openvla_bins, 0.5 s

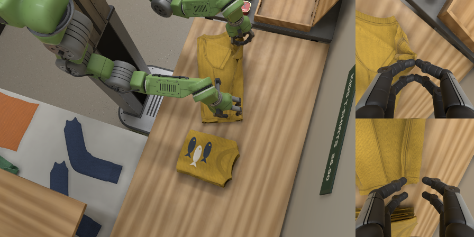R 213 -33 1216, 52 25 81, 85 -16 -50, 31, tips 19 -24 147, 18 23 147, -18 24 147, -18 -24 146. L 272 -331 1269, 37 24 90, 91 -28 -30, 0, tips 18 7 144, 18 -7 144, -18 -5 143, -18 4 143. Base. Camera 2052, -17 -29 -94

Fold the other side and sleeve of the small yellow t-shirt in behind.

128 128 128 128 128 128 62 128 128 128 128 128 128 128 128 128 128 128 128 110 128 131 124 110 125 0 128 128 128 128 128 128 128 128 128 128 128 128 128 128 128
